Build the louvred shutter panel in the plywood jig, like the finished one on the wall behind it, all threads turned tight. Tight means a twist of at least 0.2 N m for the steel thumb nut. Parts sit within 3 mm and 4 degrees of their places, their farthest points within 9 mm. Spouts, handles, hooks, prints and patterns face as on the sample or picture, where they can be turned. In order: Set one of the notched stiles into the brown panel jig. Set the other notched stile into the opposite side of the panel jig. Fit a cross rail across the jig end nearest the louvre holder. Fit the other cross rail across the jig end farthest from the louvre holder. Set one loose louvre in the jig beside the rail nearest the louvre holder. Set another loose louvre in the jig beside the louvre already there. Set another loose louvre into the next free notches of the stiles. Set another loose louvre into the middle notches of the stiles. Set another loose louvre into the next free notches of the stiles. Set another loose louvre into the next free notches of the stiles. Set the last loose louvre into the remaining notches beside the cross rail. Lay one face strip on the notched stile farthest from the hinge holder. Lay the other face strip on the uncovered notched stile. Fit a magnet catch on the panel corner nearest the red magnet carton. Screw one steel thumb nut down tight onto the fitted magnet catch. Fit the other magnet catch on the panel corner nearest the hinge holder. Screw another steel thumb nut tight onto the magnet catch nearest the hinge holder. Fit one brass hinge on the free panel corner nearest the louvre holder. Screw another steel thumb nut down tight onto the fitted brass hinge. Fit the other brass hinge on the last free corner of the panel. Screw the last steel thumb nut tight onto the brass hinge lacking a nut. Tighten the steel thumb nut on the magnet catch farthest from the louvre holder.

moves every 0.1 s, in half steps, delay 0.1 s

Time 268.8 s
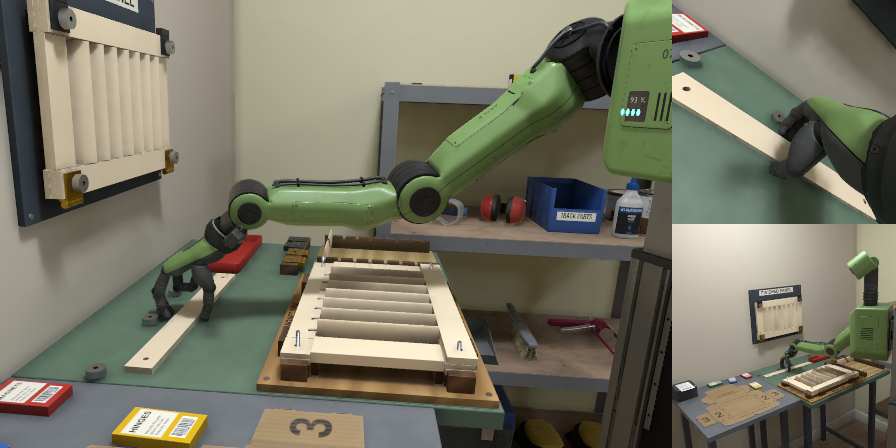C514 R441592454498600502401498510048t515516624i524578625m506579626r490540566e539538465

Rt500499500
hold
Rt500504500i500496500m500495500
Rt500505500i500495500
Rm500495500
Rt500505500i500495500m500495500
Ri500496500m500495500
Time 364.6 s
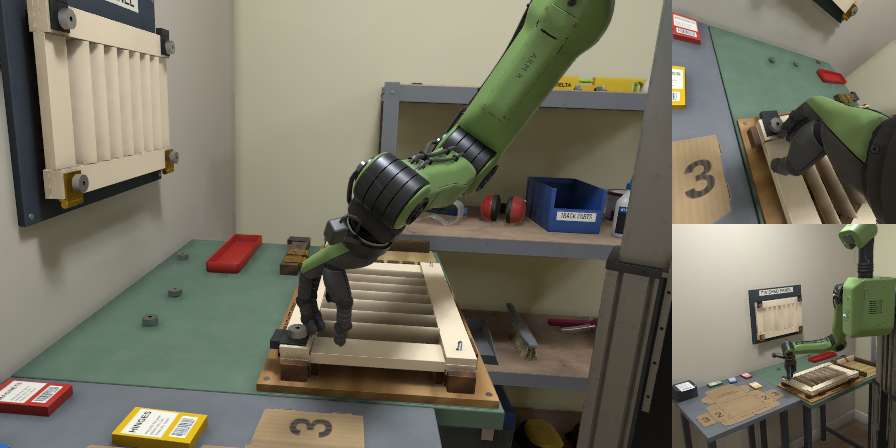C514 R501576406505600495438507578035t515521625i523568625m506573625r490540566e554523451

R489502490498498499500i502506501
R490502493i501507501
R490502491i501508501
R489502490
R485502489498498499500i501509502
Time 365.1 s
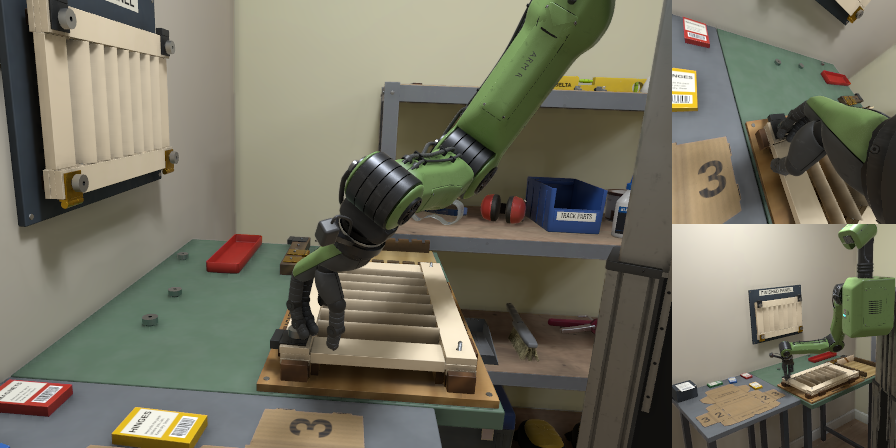C514 R499576404505600495437508578035t515521625i524569624m505573625r490540566e553524449

R483502486i500509502
R496502499500500500500i500509502m504501501
R499504502i500509501m504502501
R497504503500498500500m504502501
Ri499509500
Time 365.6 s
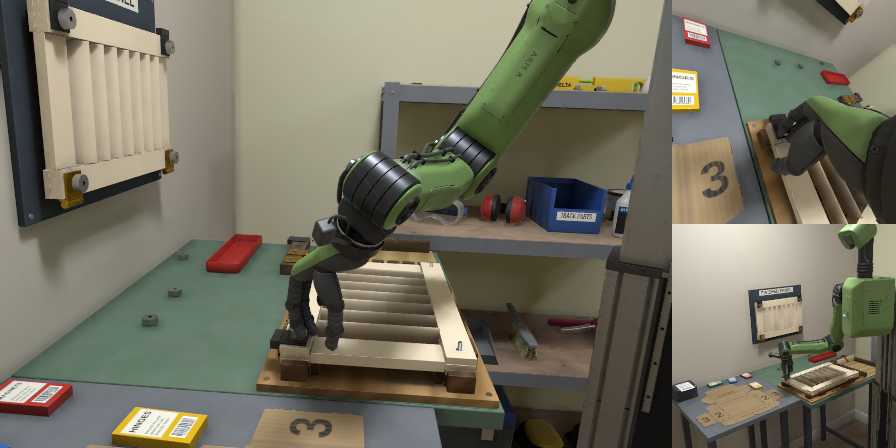C514 R499576403506600495438508578036t515521625i525572626m505572625r490540566e552524448

hold
Rm504503501
R496504499
R501504496498500499500i498510501
R509502492496500499500i498509501m504503501
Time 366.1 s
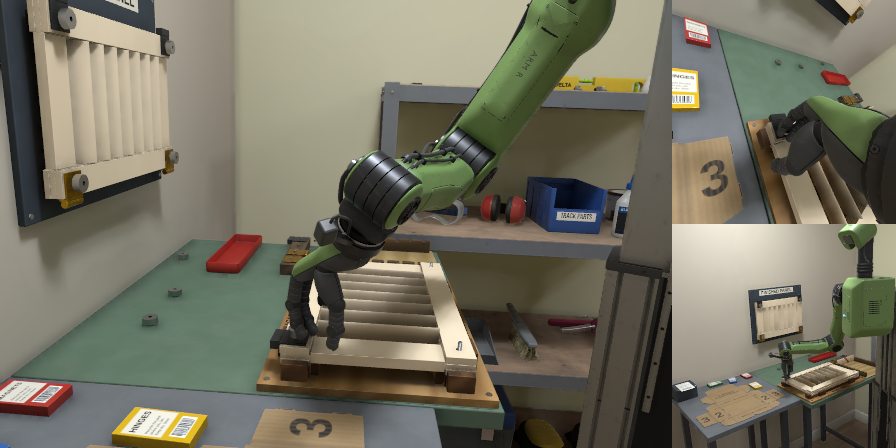C514 R499576403506600495438508578037t515521625i525573625m506573625r490540566e552524448

R509504492i497508500
R503504497i497505499m502501500
R489502490500498500500i498502499m502500500
R468502481498496499500i499501500m501500500
R454502487500496500500i500498500
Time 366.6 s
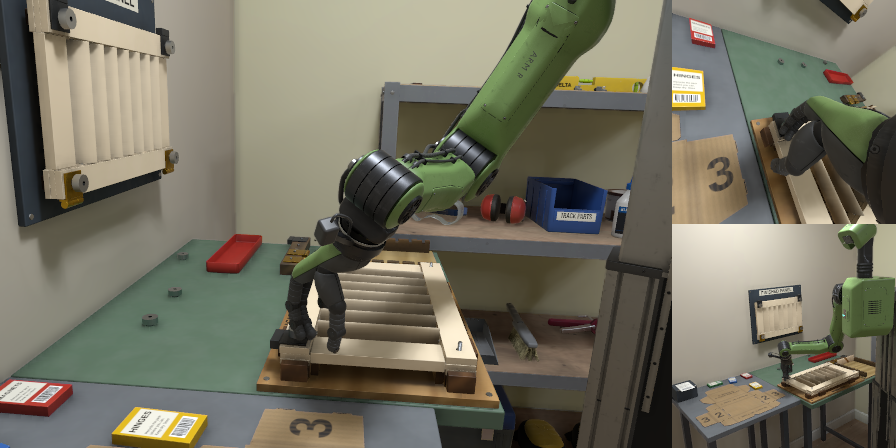C514 R498575400506600493437509577040t515521625i522579625m509573625r490540566e553524447

R448504504503496503500i501495500m500502500
R460504525504498506500i501495500m499502500
R476502541506502506500i501496500m498500500
R501500549506502506500m497499500
R521500545504502506500
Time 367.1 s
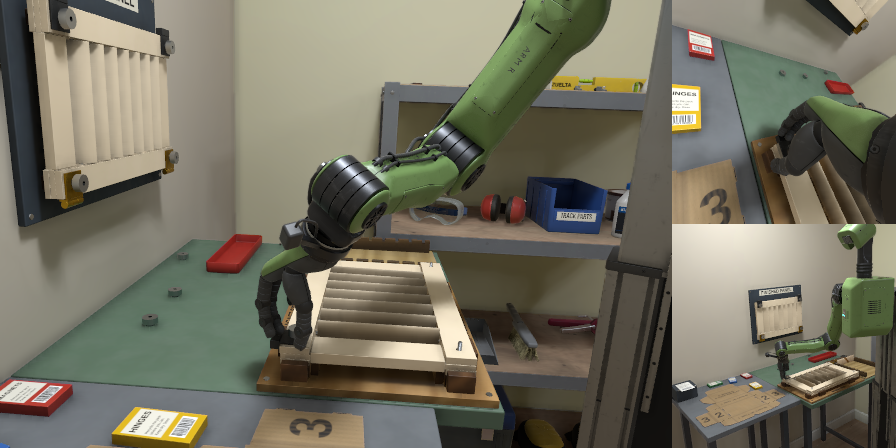C514 R488576406503600497436504577038t515520625i524574625m508574625r490540566e548522446

R520500530503502503500
hold
hold
hold
R500504500t500503500i500497500m500497500
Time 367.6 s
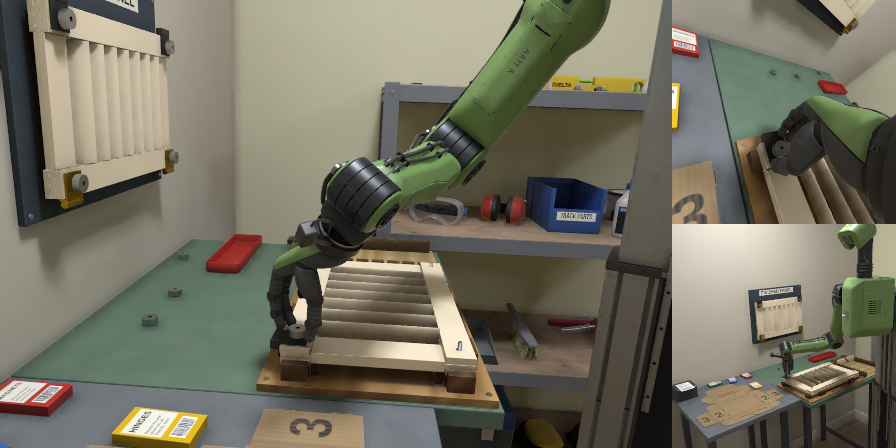C514 R491577411501600499436501577038t515520625i524573625m506573625r490540566e549520453

R497510501501502498500i500498500m500498500r500500499
R497508501501512498500t501508498i499496499m500496499r500500498
R498506499503522499500t500502500i500499500m500499500r500500499
R501506498503528499500t500505499i500498500m500497499
R503506499502530501500t500508498i500497500m500496499r500500497
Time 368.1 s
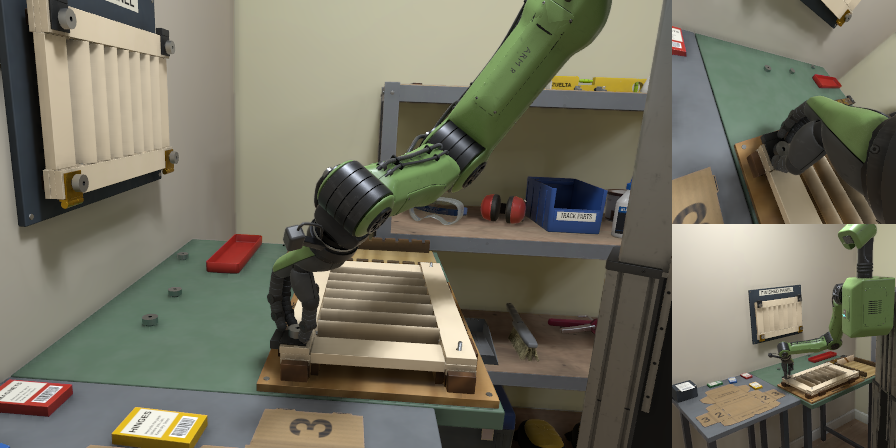C514 R491577411501600500445501584030t515525624i524569625m506570625r490540565e549521450

R502506501499524502500t501510498i499496500m500495499
R504506501499518502500t500496501i500501501m500501501r500500502
hold
R501504503500504500500t500494501i500503501r500500503
Rt500498500
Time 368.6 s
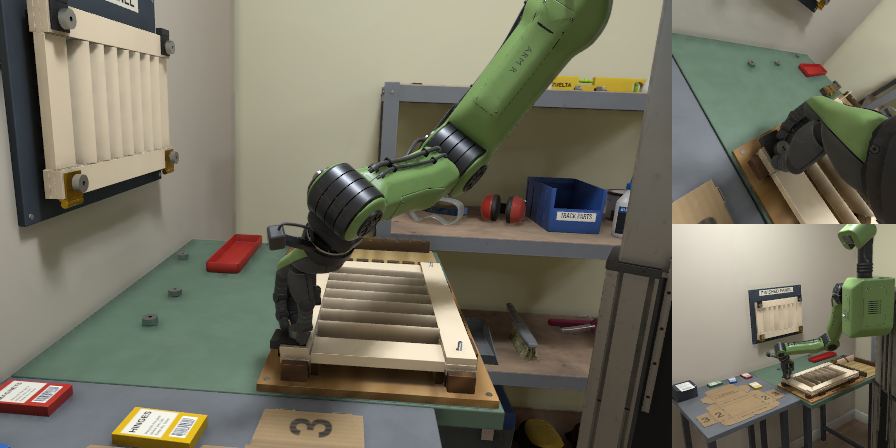C514 R491577411499600500459500591028t515525624i524567625m506569625r490540566e548522445

Ri500504501
Rt500506500i500498501m500496500
R502506501i500496500m500495500
Rt500505500i500495500m500495500
R502508501t500500499i500494500m500495500
Ri500494500m500495500
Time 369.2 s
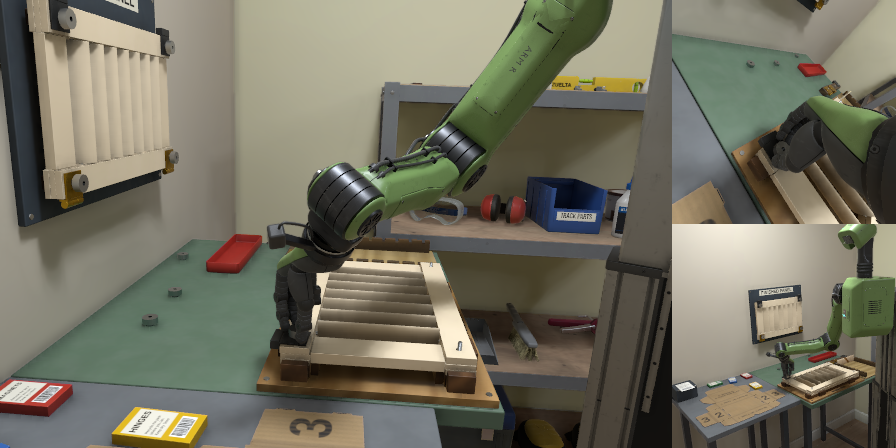C514 R491577411499600500460500592023t515526625i524565626m506564625r490540566e548522446

Rt500501500i500493500m500495500
Rt500501500i500492499m500495500
R503508499i500492499m500500499
Ri500493499
Rt501516496i498494497m500493497r500500499
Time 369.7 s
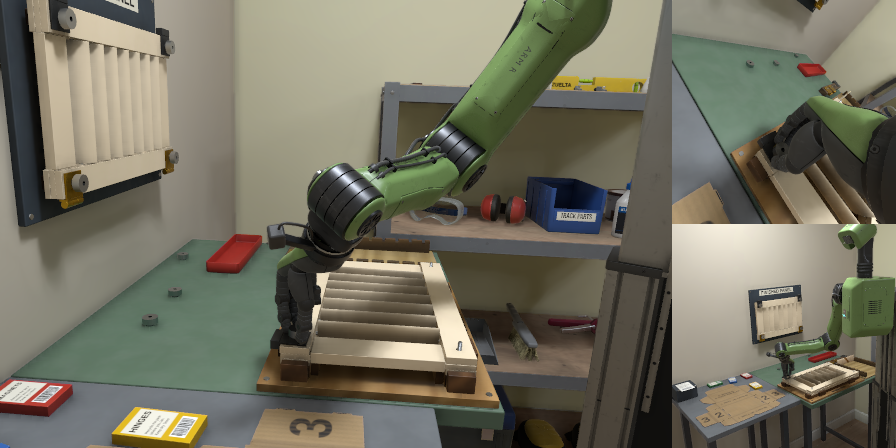C514 R491577412499600500460499592019t516524625i524557626m506560626r490540566e548522446

Rt502529490i496488494m499486494r500500497
Rt503538484i495482491m499482491
Rr500500497
Rt503536485r500500497
Rm498482491
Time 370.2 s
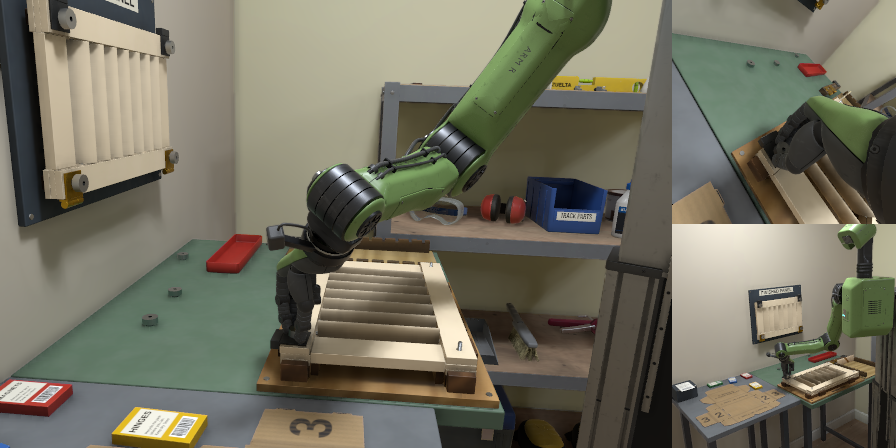C514 R491578411499600500460500592015t516528624i523557625m507559625r490540563e548522446

R503506499501494498500r500500497
R503506499499486496500
R503506499499478496500r500501497
R502508501499470496500
R503508499499466496500
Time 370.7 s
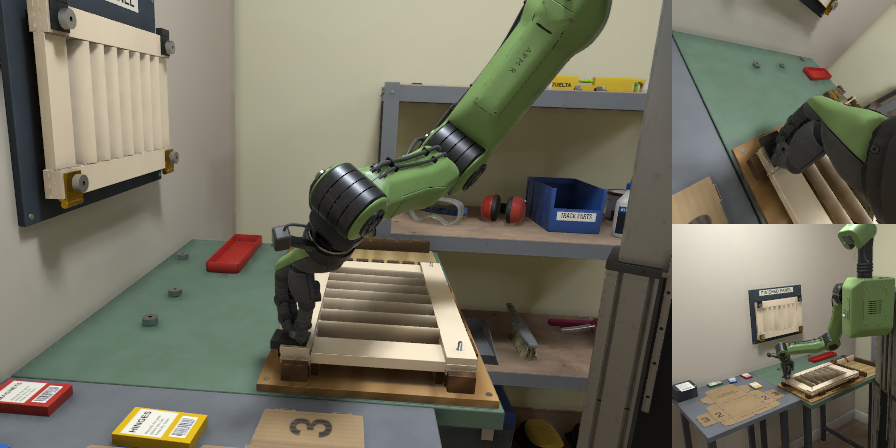C514 R491578411500600500452500588015t517527624i522557625m506558625r490540559e548522447

R503510499499466497500t500536485m499484492r500501498
R503510499497466501500
R503510499496464501500t496536485r500501499
R503510499497464501500
R503510497498466499500t493536485i498482493m498486493r500501500
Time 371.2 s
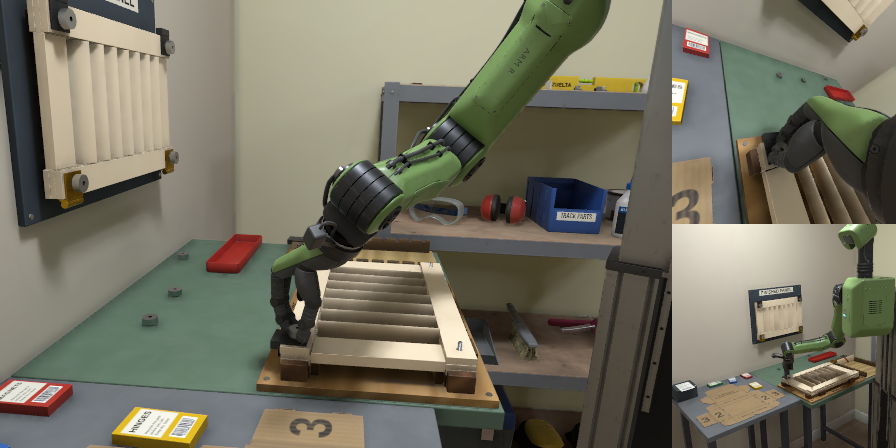C514 R491578412500600499427501569014t522527624i522557625m507556624r490542556e550519456

R503510497500466500500
R503510499503464499500
R503510499505464497500t492535484i499480491
R503510499508468496500
R503510499508474496500t491535485
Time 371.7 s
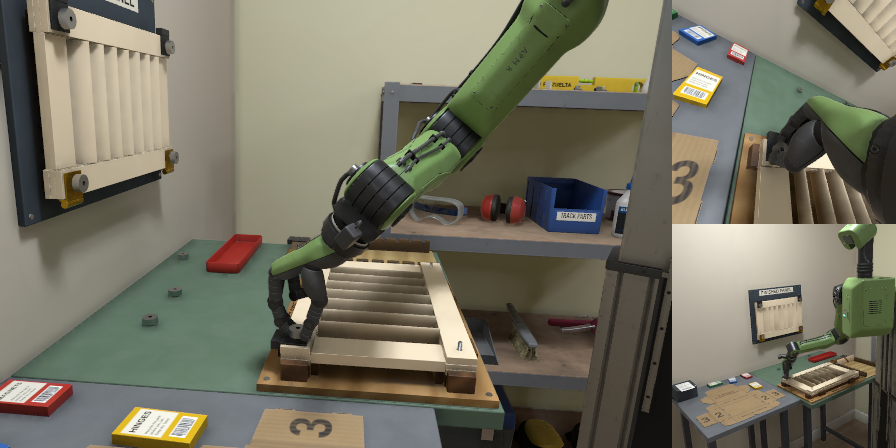C514 R491578411499600500410499543015t521528624i521558626m506557625r490543556e551516464

R502510501508480496500i498482493
R503510503505488497500i498483493m498483491
Rt499535485i498485494m498481490
Rt502535486i497488495
Ri498495497m504480489
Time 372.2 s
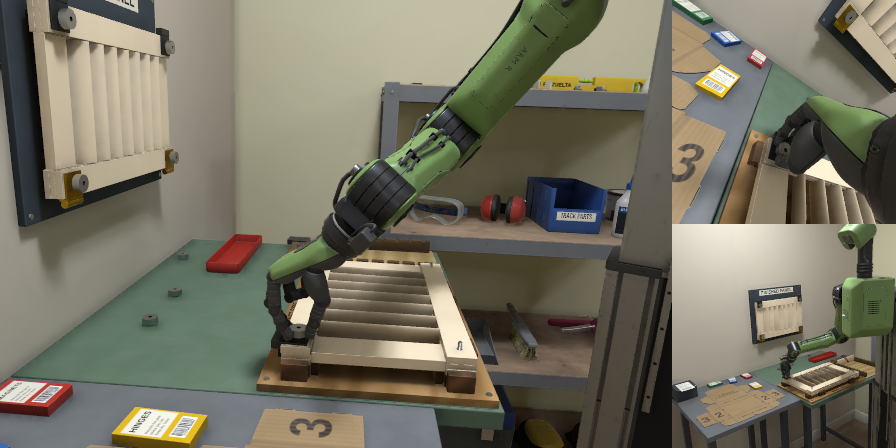C514 R491578410500600504404499529012t511528624i524551624m501560625r490543556e551515465

hold
R503508511505490497500i498493497
R501508511509478497500
R501508509511472497500
R501508509511472497500
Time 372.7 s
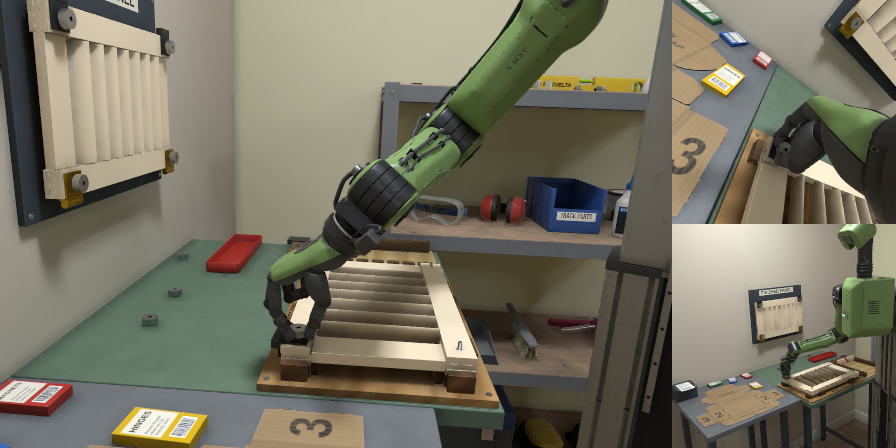C514 R491578410500600507402499521012t513529624i524552624m502560625r490543556e551515466

R499508508507482498500
R499510510i497490496m503479489
R499510510503498499500
hold
R497502501500500500500
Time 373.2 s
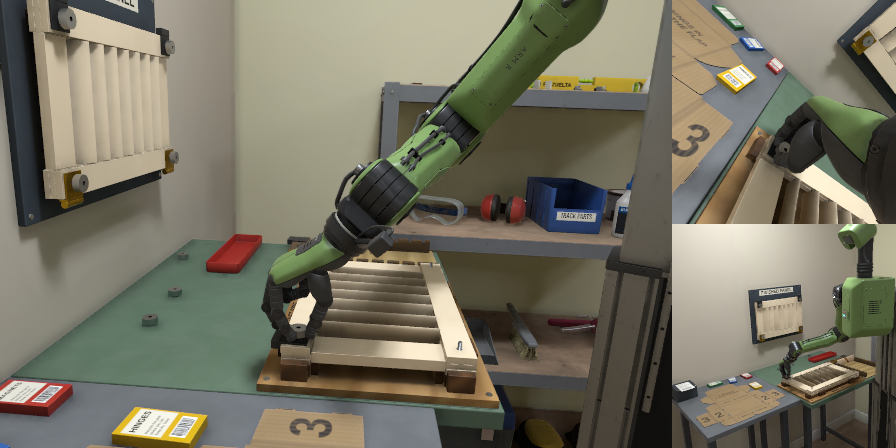C514 R491578410499599511400498508012t513529624i524552624m507561626r490543556e551514467

Rt502533486i497493497
hold
Rt506534485m496476487
R500500500500500500500
hold
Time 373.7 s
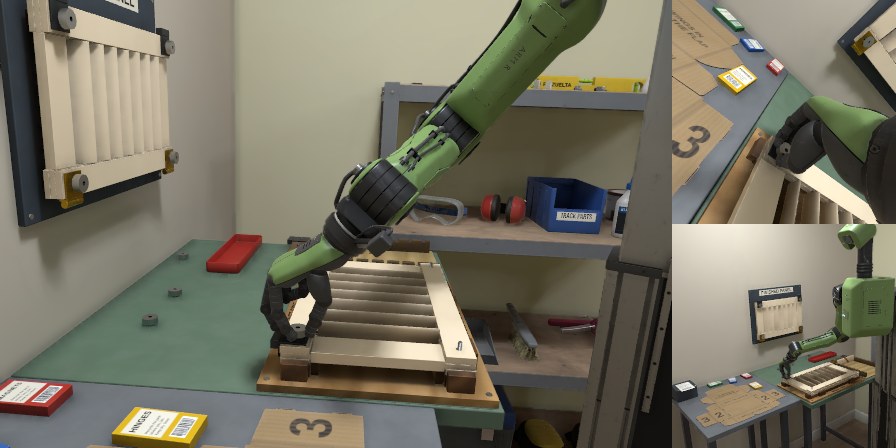C514 R491578409499599510400498508012t510529624i523551624m508562626r490543556e551514467

R499500502
Rt507534486m498475486
Rt507533487m498479489
Rt503516496i499497499m499488495
Rt499500500i500500499m499500500
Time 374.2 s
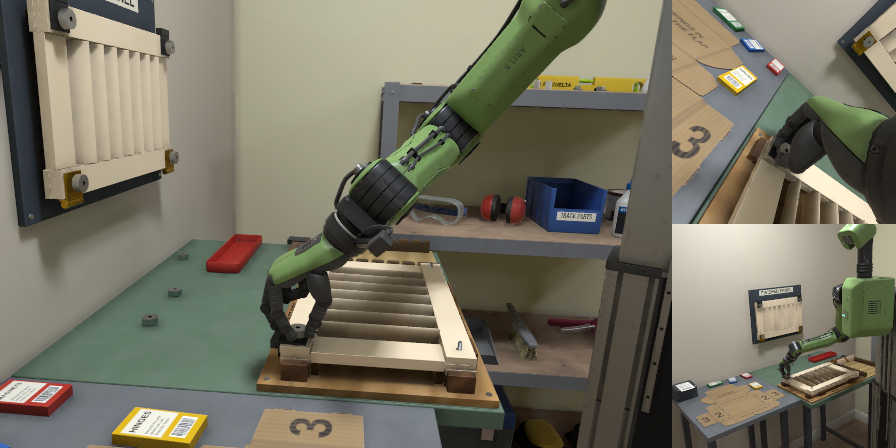C514 R491578409499599510400498508012t511529624i523551624m507562626r490543556e551514467

Rt499499500i500501500m499501500
Rt500498499i500503500m500503500
Rt500497499i500504500m500504499
Rt502493500i501513501m499508500r500499503
Rt503494500i501517501m499508499r500498506
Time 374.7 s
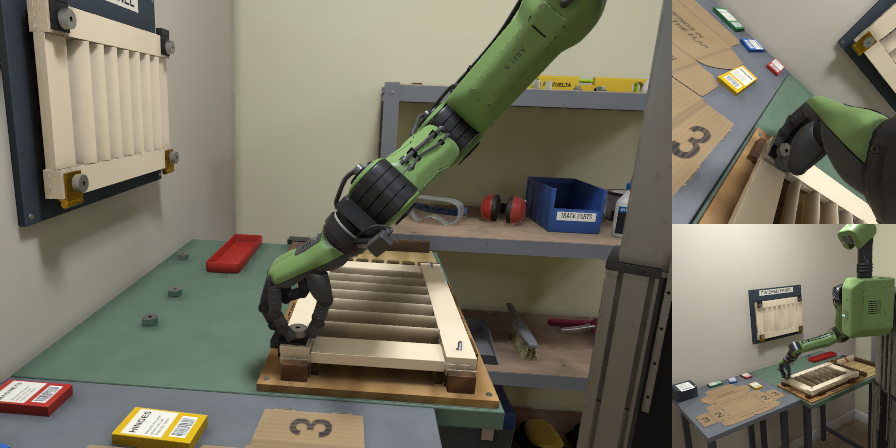C514 R491577409499599510400498508019t511526624i523554624m507565626r490543556e551514467

Rt503498501i500518501m500505500r500497507
Ri499513501r500499505
Rt502502501i499510501r500500504
Rt501501500m500499500
Rr500500502
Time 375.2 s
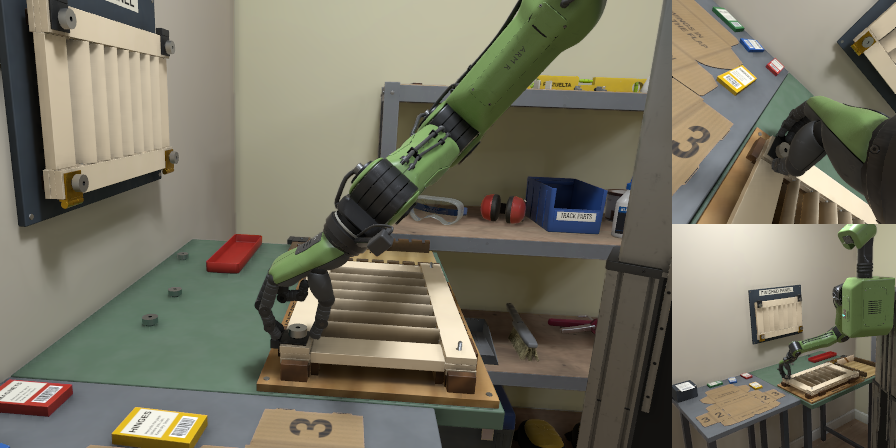C514 R491577409499599510400498508037t514522625i523574625m507572626r490540564e551514467

hold
Ri501501501
Ri501500501
R501494503507500498500i501499501
R502484507513500498500i501498500
R500482506511500499500i500497500
R499490502506500500500i500497500
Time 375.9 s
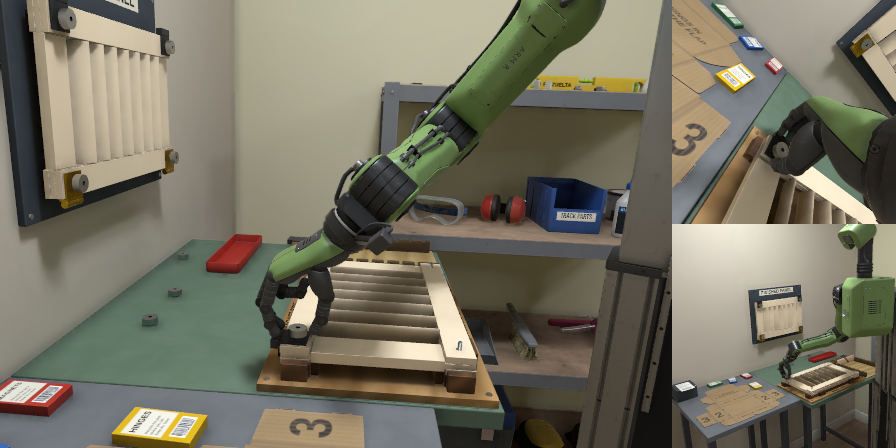C514 R491576410500599515400499508036t515522624i524575626m507571626r490540566e550514467

Ri500498500
R502500501
hold
Rt506503500i500505500m500501500
Rt532518497i501526499m500514503r500499508
Rt549538484i502548490m499536502r498511537
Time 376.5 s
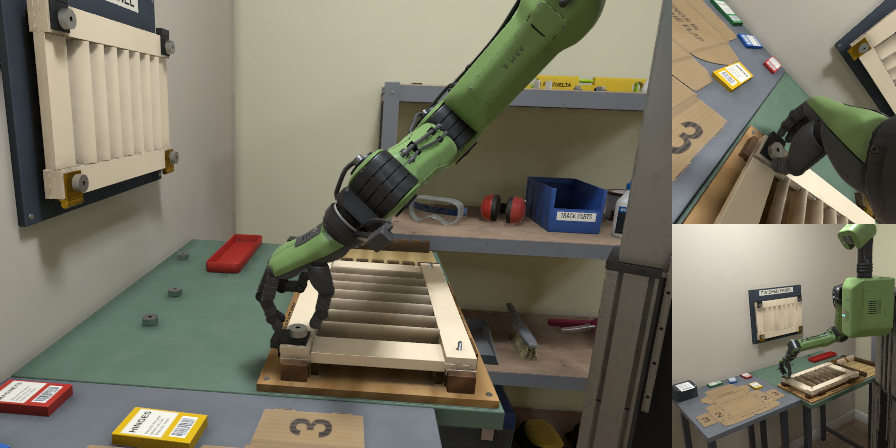C514 R491574411500598518400499508034t516523624i524573626m507571626r490540566e550513466

Rt545555467i502556478m498567486r495555553
Rt516561456i501544474m498563476r493598525
Rt493547464i501524481m498536481r495587497
Rt488523482i500507493r498547481
Rt492507496i500498501m500503497
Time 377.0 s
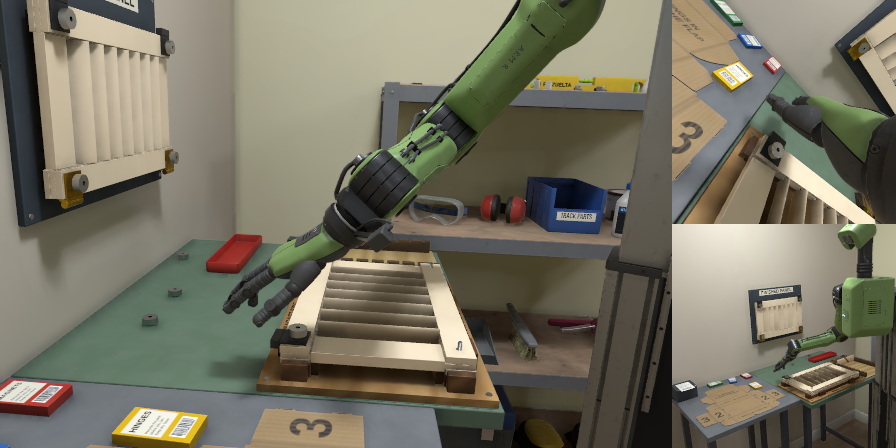C514 R491574411500598518400499508034t568594580i527640601m505646609r483628612e550513466

Rt495496507i501491508m500474515r500494504
Rt491488514i502480516m501418511r503444518
Rt483482516i502476517m501397471r506404491
Rt476482512m501426443r507414450
Rt482489505i501491505r503457439
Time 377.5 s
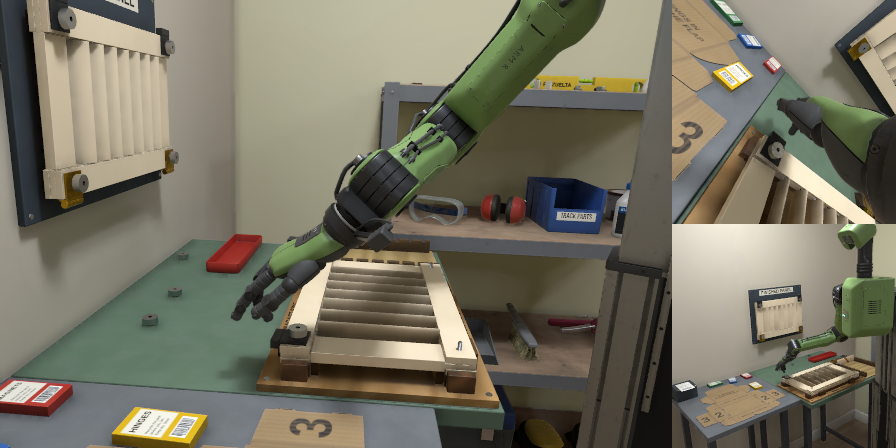C514 R491574411500598518400499508000t550590589i528622615m505565617r487580620e550513466

Rt491497500i500494503
Rt499497501m500500493
Rt500498501m500501495
Rt500498501
R500504500496502501500t500499500
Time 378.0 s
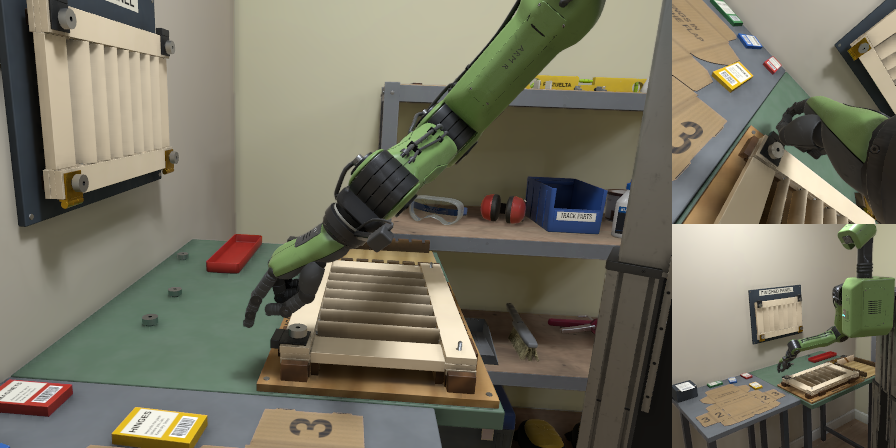C514 R491574411500598518400499508000t533579595i529610621m505539566r490537559e550513466

R500490500494506504500
R502468501494512506500
R502466501496512507500t499500500
R500482500
hold
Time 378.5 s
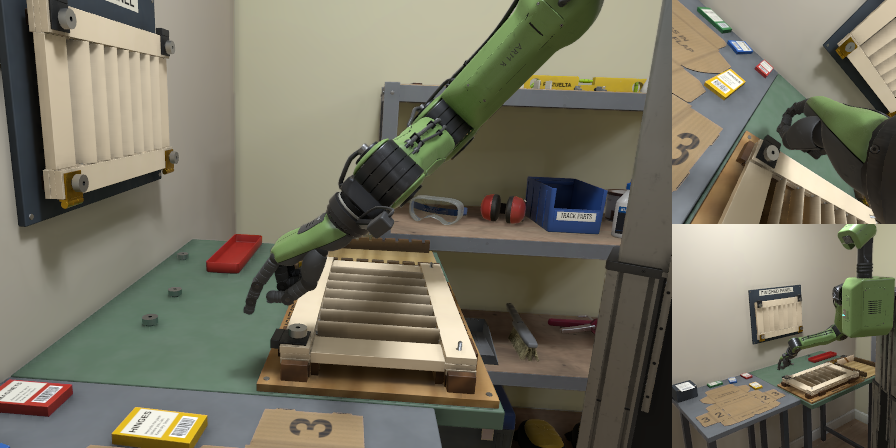C514 R491570411497599513401495514000t533578595i529610622m506540564r490537559e548511468

hold
hold
B496500494
B487500481
B476501463
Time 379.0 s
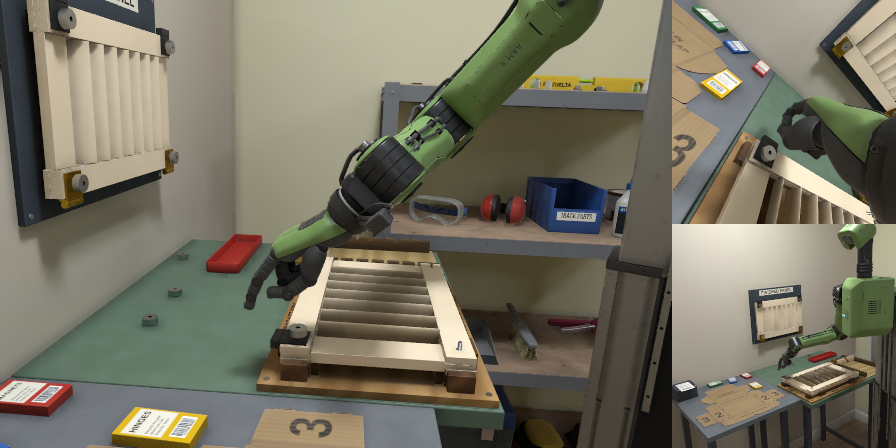C514 R491570413497599514401495516000t532578595i529610622m506540564r490537559e549511469

R506498508 B466502448
R505498510 B460502439
R504498506 B458502438
B461502441
B468502451
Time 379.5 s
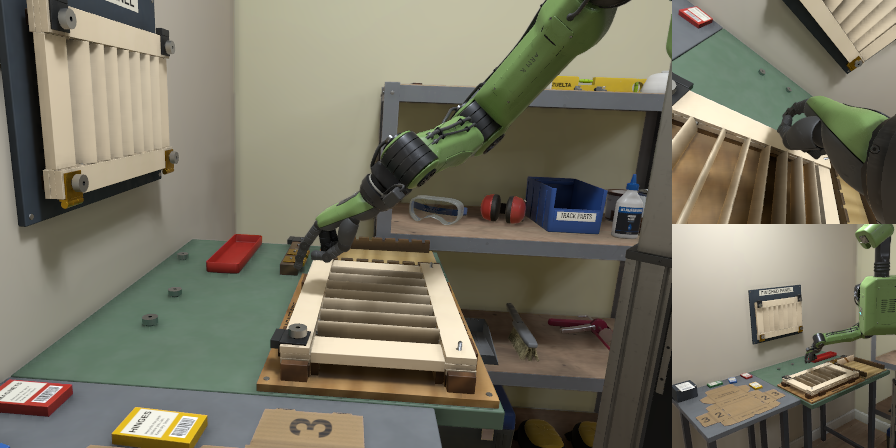C514 R507570458500599514407495536000t532578595i529610622m506540564r490537559e572511498

B478501467
B491500486
R494500494 B503500490
B514500478
B523500459
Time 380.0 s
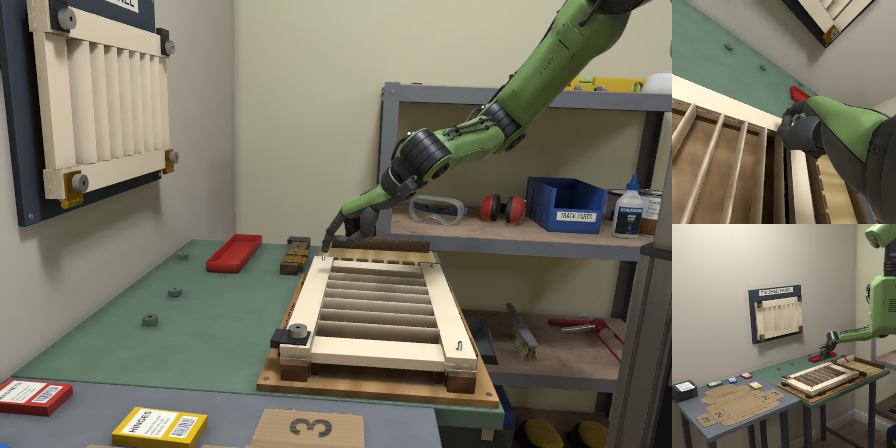C514 R515569476501599514411495545000t532578595i529610622m506540564r490537559e587511512

R499502502 B530499444
B534498435
R501502503 B534498434
B530499443
B524499455
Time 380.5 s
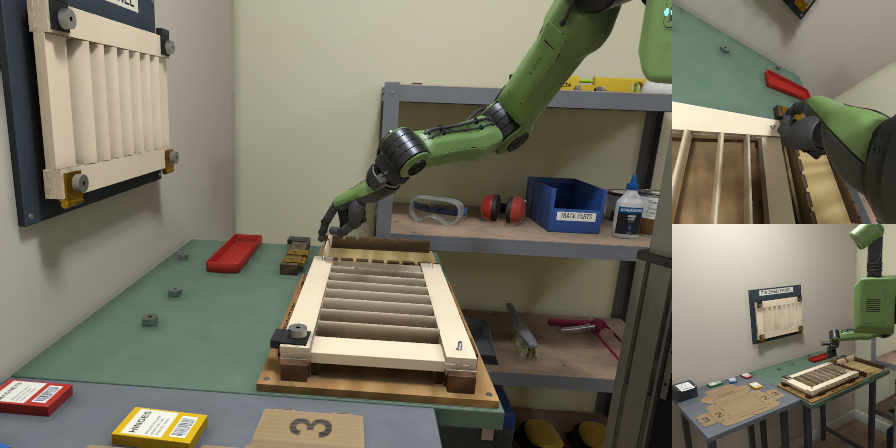C514 R513570495504599513422495563000t532578595i529610622m506540564r490537559e590511515

B516500470
R502498501 B506500487
R501496498
hold
hold
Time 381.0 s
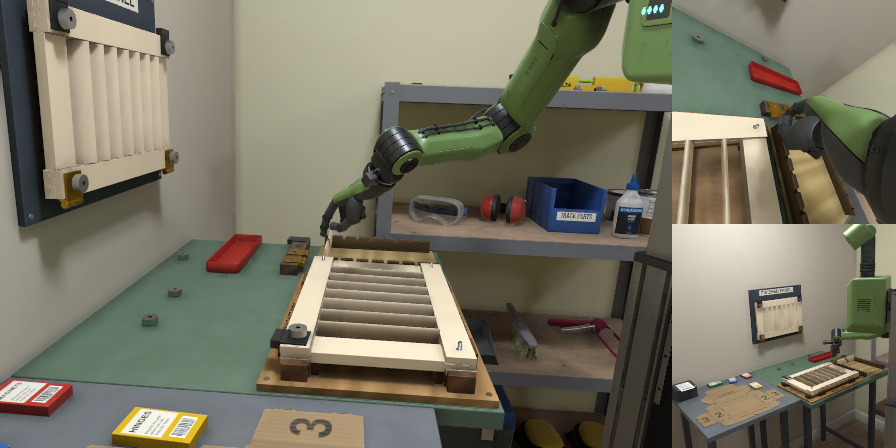C514 R513569502505599513427495568000t532578595i529610622m506540564r490537559e593511517

hold
hold
hold
R502500501
hold
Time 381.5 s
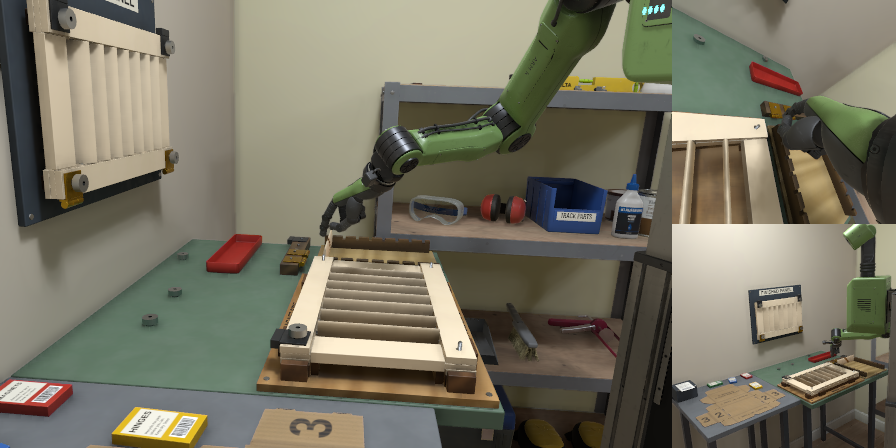C514 R513569502505599513427495568000t532578595i529610622m506540564r490537559e592511517

hold
R494500473497494497500
R489500444494486494500
R484498419490478491500
R481498402489474490500
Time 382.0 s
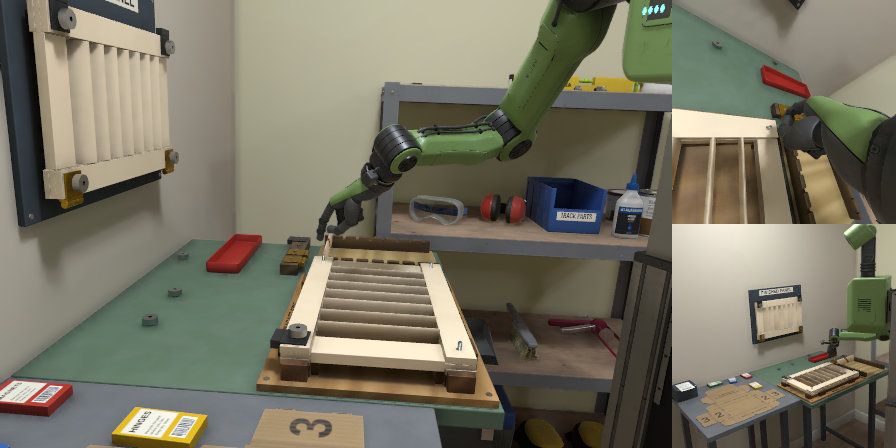C514 R511569494508599510422500563000t532578595i529610622m506540564r490537559e592514513

R479500395489472490500
R479500395489470488500
R481502395490468486500
R481502395490468486500
R481500395490468486500
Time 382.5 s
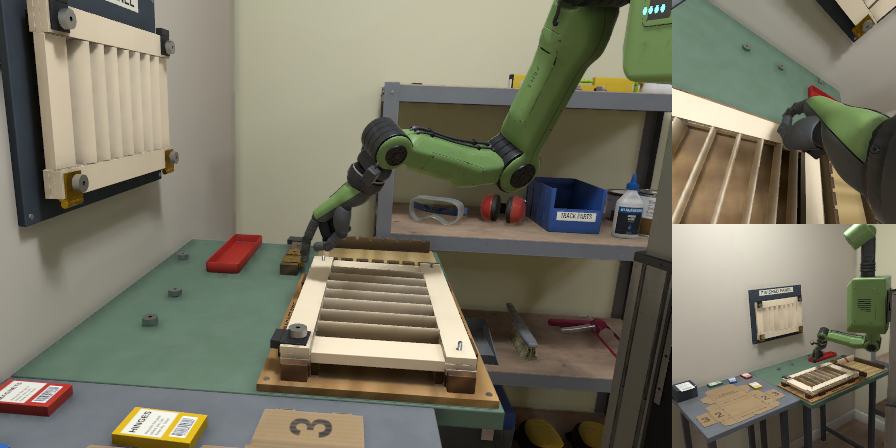C514 R506569466517598503409514538000t532578595i529610622m506540564r490537559e586527492

R481500397492466487500
R482500400492466487500
R482500404494466487500
R483500408494466487500
R486500414495468488500
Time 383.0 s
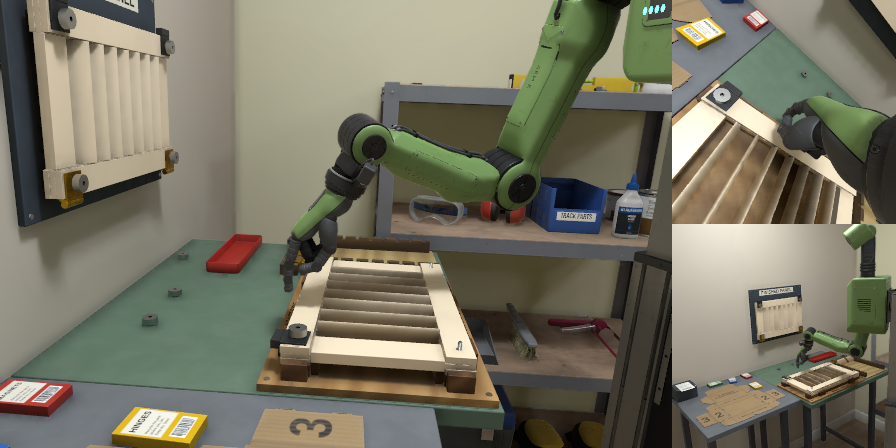C514 R501569439528596504404528507000t532578595i529610622m506540564r490537559e577532468

R490500432496474492500
R494500452497480495500
R498500474499490497500
hold
R503500499500500500500
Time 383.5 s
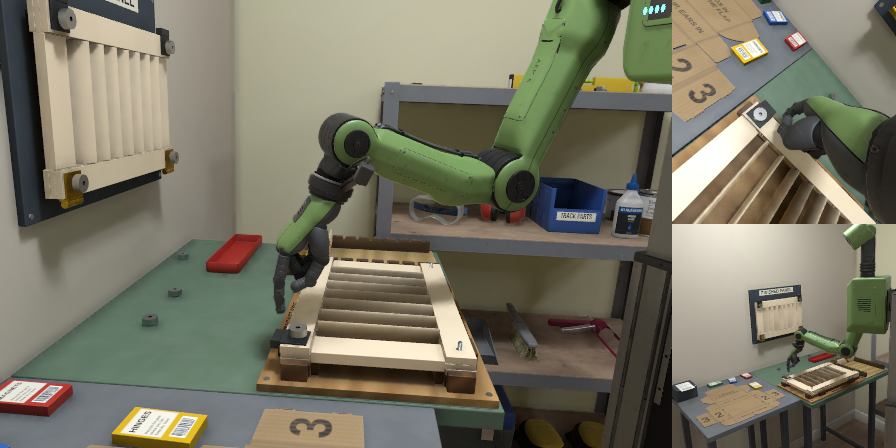C514 R499569426533594507407534488000t532578595i529610622m506540564r490537559e571530454

hold
R501502498
R499508496500500500500
R497514495
R497522495500498500500
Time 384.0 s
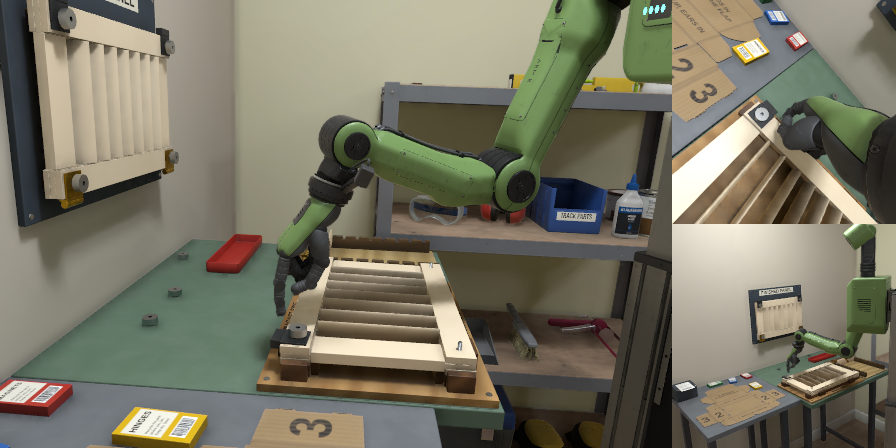C514 R499570425533594507407534488000t532578595i529610622m506540564r490537559e571530454

R499524497
R501522498
R501518498500500500500
R499512496
R500504494500498500500
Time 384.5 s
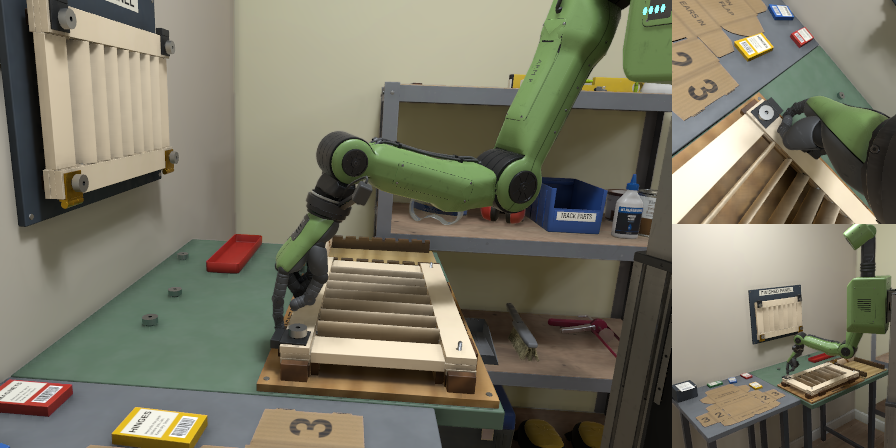C514 R499576425534594507407534487000t532578595i529610622m506540564r490537559e572530454

R500500494
R499498496
hold
R499500497500500500500
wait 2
Ri501501499
hold
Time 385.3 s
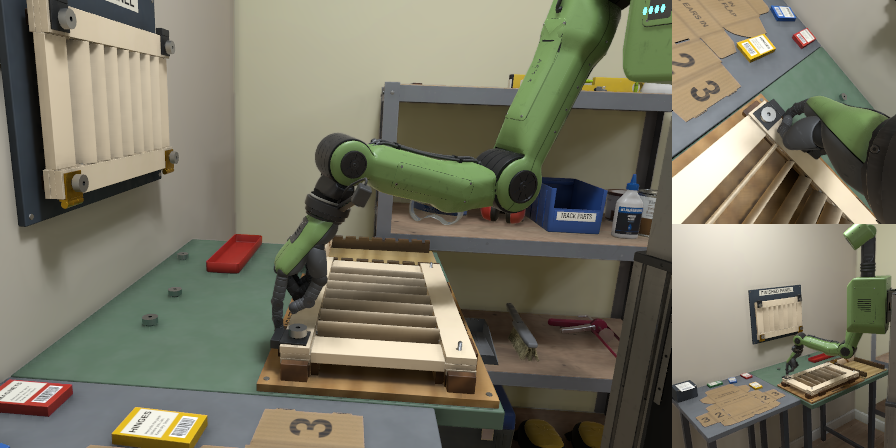C514 R498576424534594507407535486000t532578595i528609622m506540564r490537559e572530453

R499500497
R499500496i502501499
hold
hold
Ri502500500
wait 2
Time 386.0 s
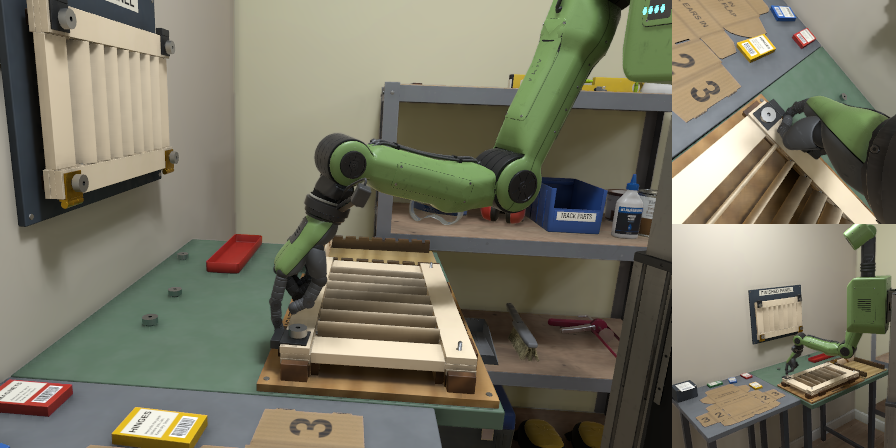C514 R498576423534594506407535486000t532578595i528608621m506540564r490537559e571530453

R501498496i502501500
hold
Ri502502500
Ri502503499
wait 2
R499500496499498502500
hold
R500498494
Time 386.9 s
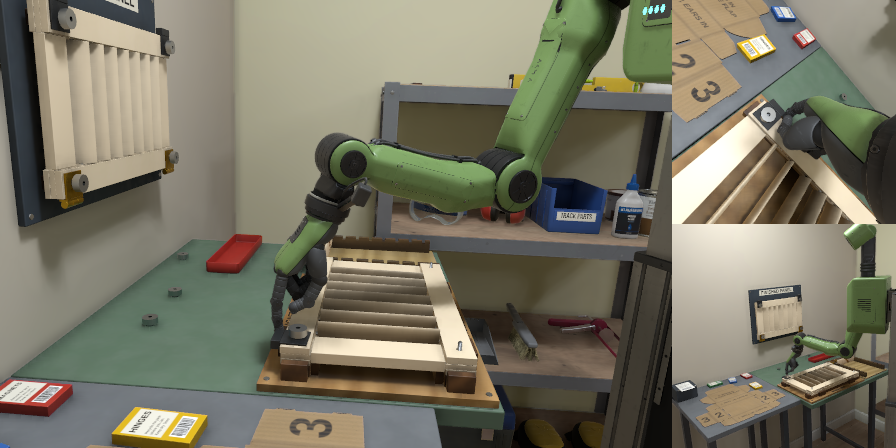C514 R498576423534594506407534486000t532578595i528609622m506540564r490537559e572530453

Ri503503499
hold
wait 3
Ri504503498
hold
hold
